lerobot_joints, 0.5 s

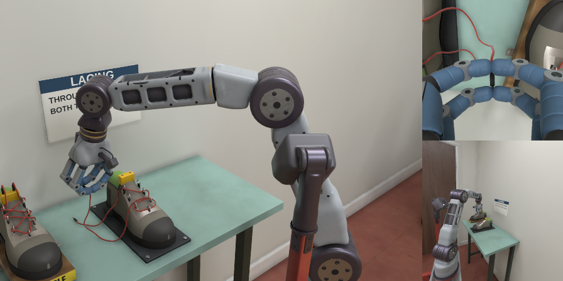R joints -52 18 81 -2 68 -55, 700 465 164, 17 15 -97, -31 95 9, 0, tips 19 -7 130, 18 6 130, -18 6 131, -18 -7 131. Torso joints 174. Base. Camera -189 696 697, 76 -51 -41, -55 -84 2
{"j1.pos": -51.5, "j2.pos": 17.6, "j3.pos": 81.2, "j4.pos": -2.5, "j5.pos": 68.0, "j6.pos": -55.3, "grip.pos": 0, "thumb_x.pos": 18.6, "thumb_y.pos": -7.3, "thumb_z.pos": 130.0, "index_x.pos": 18.4, "index_y.pos": 5.8, "index_z.pos": 129.9, "middle_x.pos": -18.4, "middle_y.pos": 6.5, "middle_z.pos": 131.4, "ring_x.pos": -18.4, "ring_y.pos": -7.4, "ring_z.pos": 131.4, "t1.pos": 173.7, "forward.pos": 0.0, "left.pos": 0.0, "turn_left.pos": 0.0}

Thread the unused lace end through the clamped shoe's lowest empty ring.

{"j1.pos": -52.5, "j2.pos": 27.1, "j3.pos": 83.5, "j4.pos": 3.2, "j5.pos": 70.7, "j6.pos": -39.0, "grip.pos": 0, "thumb_x.pos": 18.4, "thumb_y.pos": -5.3, "thumb_z.pos": 129.6, "index_x.pos": 18.4, "index_y.pos": 3.1, "index_z.pos": 128.9, "middle_x.pos": -18.4, "middle_y.pos": 2.1, "middle_z.pos": 128.6, "ring_x.pos": -18.4, "ring_y.pos": -3.1, "ring_z.pos": 128.7, "t1.pos": 173.6, "forward.pos": 0.1, "left.pos": 0.0, "turn_left.pos": 0.0}
